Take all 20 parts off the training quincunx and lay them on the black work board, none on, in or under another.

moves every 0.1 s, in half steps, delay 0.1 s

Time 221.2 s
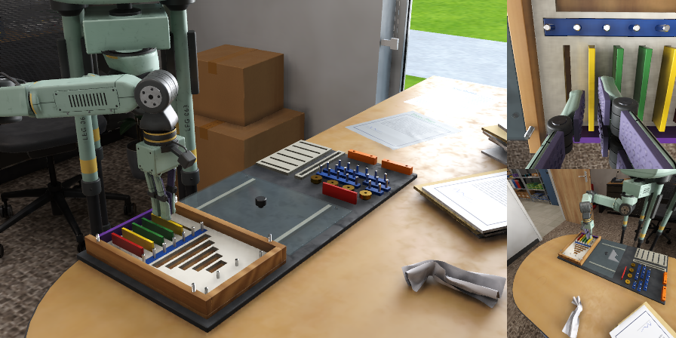C525 R453647531500600500436500424012e366597555

R500530500
R500520500
R500510500
R500504500
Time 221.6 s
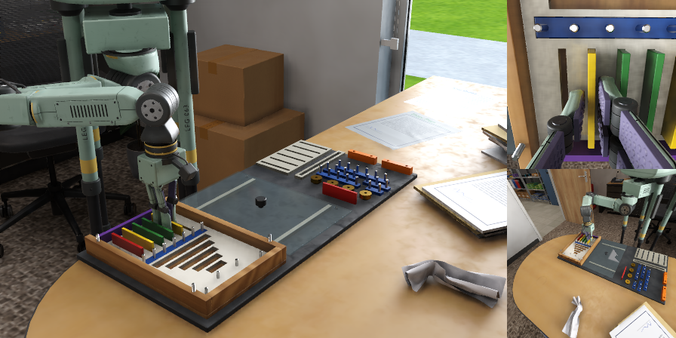C525 R453653531500600500436500424012e366600554

hold
hold
R500498500500500500488
hold
R500500500
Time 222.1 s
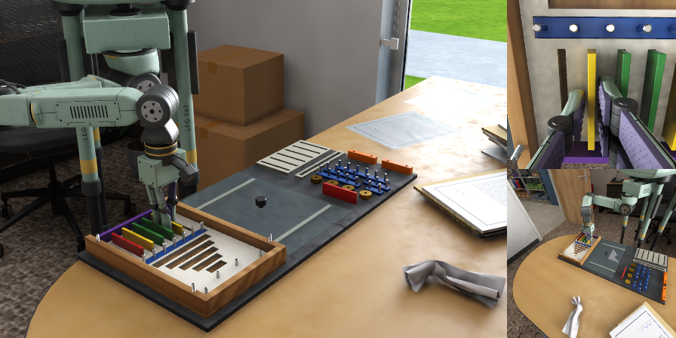C525 R453653531500600500436500424011e366600554

hold
hold
hold
hold
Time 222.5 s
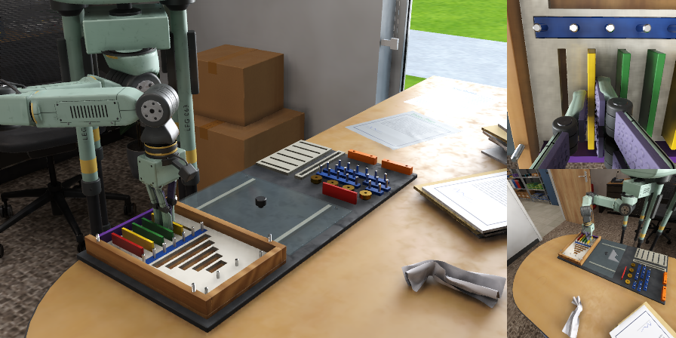C525 R453653531500600500436500424005e366600554

hold
R500500500
R500492500
R500484500
